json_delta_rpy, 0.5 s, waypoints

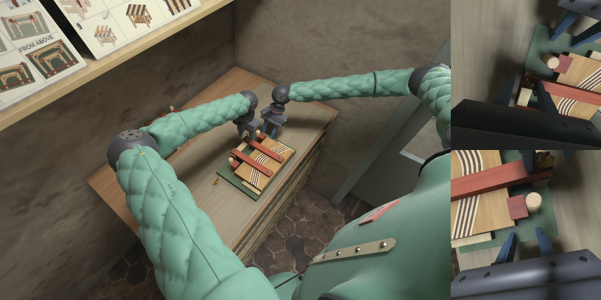R 654 -384 45, -6 37 -93, 99 15 0, 40. L 692 -272 91, 1 0 -100, -98 -19 0, 44. Base. Camera 199 224 914, 48 -36 -80, -66 -75 -5

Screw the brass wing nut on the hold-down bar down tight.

{"right": {"position": {"x": -0.6, "y": 0.1, "z": -10.8}, "rotation": {"roll": -0.4, "pitch": 0.0, "yaw": 0.0}}, "left": {"position": {"x": -9.0, "y": -3.5, "z": -0.6}, "rotation": {"roll": 0.0, "pitch": 0.3, "yaw": 0.0}}}
